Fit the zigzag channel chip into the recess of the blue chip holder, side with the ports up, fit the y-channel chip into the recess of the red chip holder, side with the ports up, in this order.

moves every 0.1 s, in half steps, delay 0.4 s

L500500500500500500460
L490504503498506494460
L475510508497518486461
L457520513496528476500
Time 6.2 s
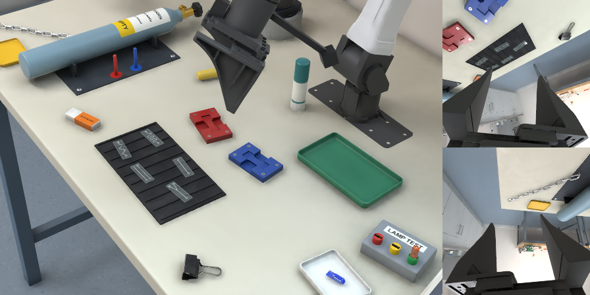C540 R422654580460585466582516445075 L509654456460589477495473404075

L443526514494536469500
L437530513493540465500
L437532513493542463500
L439532515493542461500
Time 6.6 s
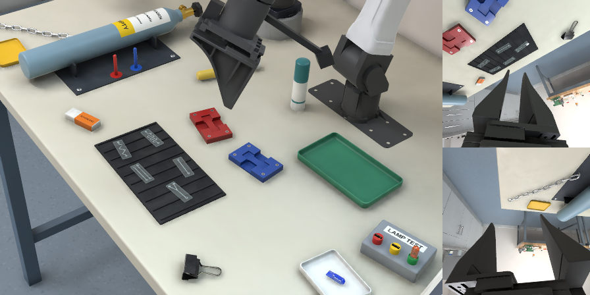C540 R422654580460585466582516445075 L507656457464591479489473404023

L439532515493540461500
L439532515493540463500
L437534513495542463500
L437538511495542463500
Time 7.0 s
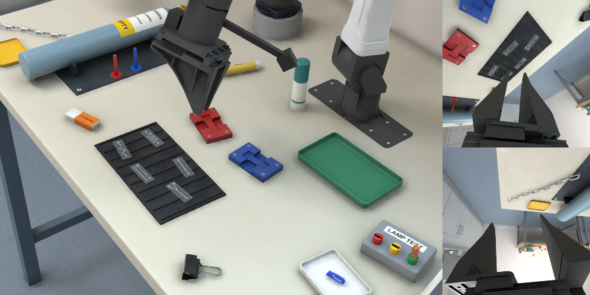C540 R422654580460585466582516444075 L498660459476595482466474410023

L437540511495542461500
L439542513493542461500
L441542515493542461500
L445542516495538465500
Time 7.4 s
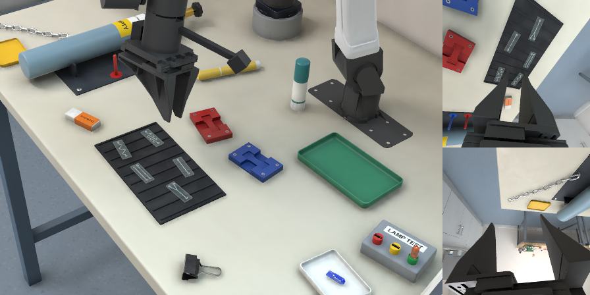C540 R422654580460585466582516444075 L488665461492598482441481422023

L449542512496532472500
L455540509495520482500
L459538507497510492500
L467534505498504498500
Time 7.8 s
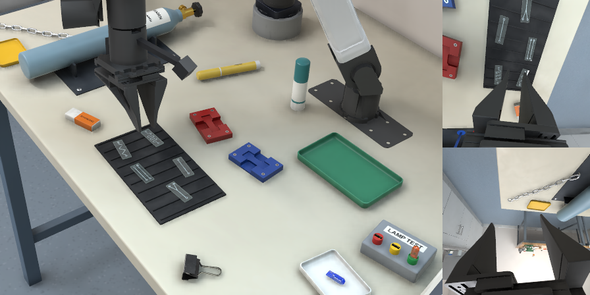C540 R422654580460585466582516444075 L476672463511597478419496441023

L478528504498502500500
L486520503
hold
hold
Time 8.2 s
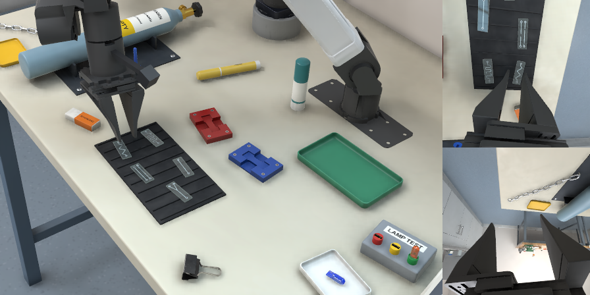C540 R422654580460585466582516445075 L469679465518595475414503449023

hold
L497504492498502498500
L499504486500502496500
L501510488
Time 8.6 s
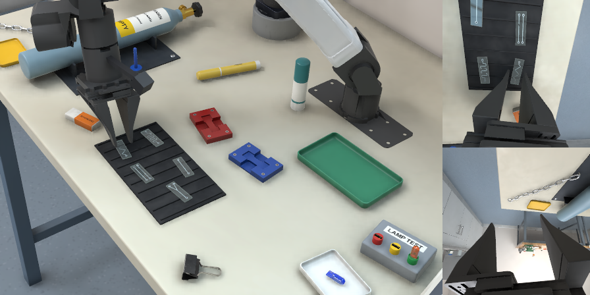C540 R422654580460585466582516444075 L468681465518595475414504450023

L505518490
L505524490
L507526492
L508524497
hold
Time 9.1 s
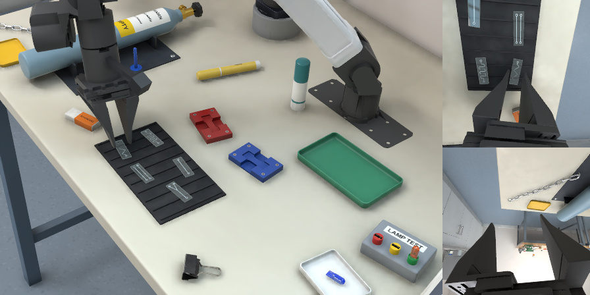C540 R422654580460585466582516444075 L468681464519595475413504451023

hold
hold
L504514498500500496497
L504514498500500496497
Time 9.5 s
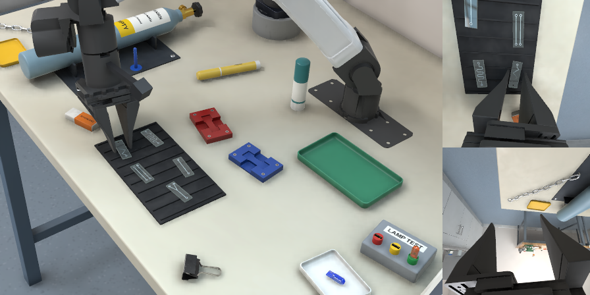C540 R422654580460585466582516444075 L468683464518595475413504450023

L504512496500500496497
hold
L502510498500500498497
hold
L504510498500500496497
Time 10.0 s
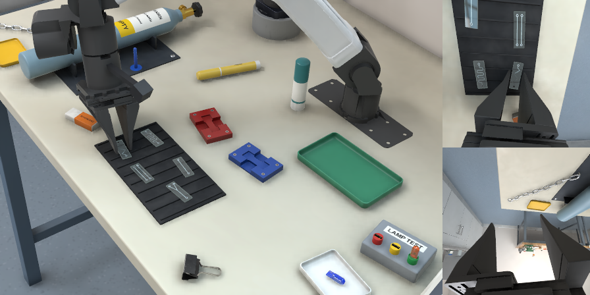C540 R422654580460585466582516444075 L468684464519595475413504450020

hold
L504510496500500498497
L502510498500500498497
L502510498500500498497
L504510498500500498497
L504510498500500498497
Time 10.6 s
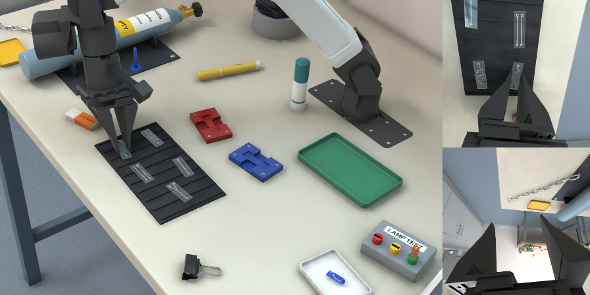C540 R422654580460585466582516445075 L468684464519595475413505450015

L504510498500500496497
L504510498500500496497
L502510498500500498497
L502510498500500498497
L502506498500500498497
L502482500500500500497
L504456500500500500497
L528450498502494502497
L554454498504488502497
L590462499506480502497
L617474497506476498500
L627482498506474496500
L626488500508474495500
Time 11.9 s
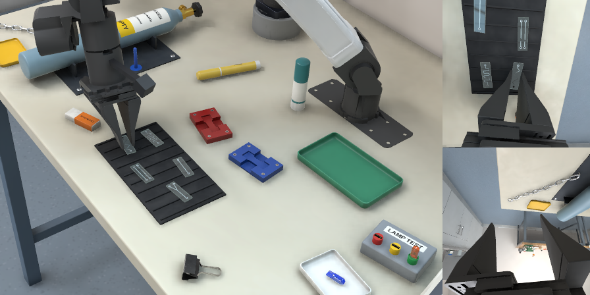C540 R422654580460585466582516444075 L471680464521595476414506449014

L620490501508474495500
L612490501506476494500
L600494498506478496500
L589498497506482496500
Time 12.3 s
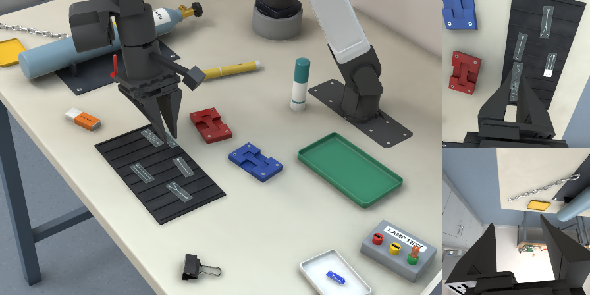C540 R422654580460585466582516445075 L490676463525595482421509439014

L577504496506486498497
L563508495504492498497
L553512492502496500497
L543516491500498500497
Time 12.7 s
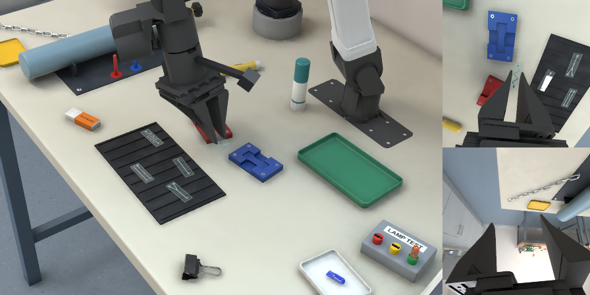C540 R422654580460585466582516445075 L508675463531595489430515430014

L531520492500500500497
L518522495500500498497
L510516497500500500497
hold
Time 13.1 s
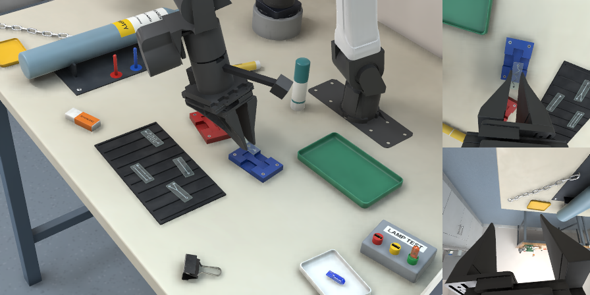C540 R422654580460585466582516444075 L519677462533594493434517427014

hold
hold
L502508494
L503512492498502498500
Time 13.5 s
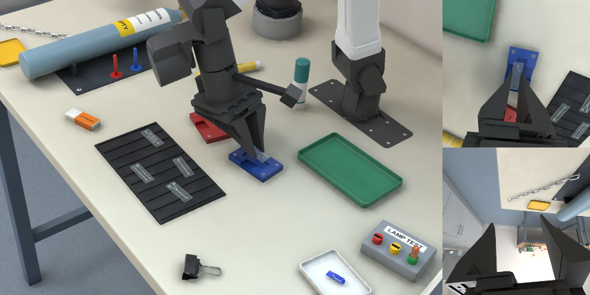C540 R422654580460585466582516445075 L522680461533594493434518427014

L505514492
L505512492498502498500
L506510494
hold
hold
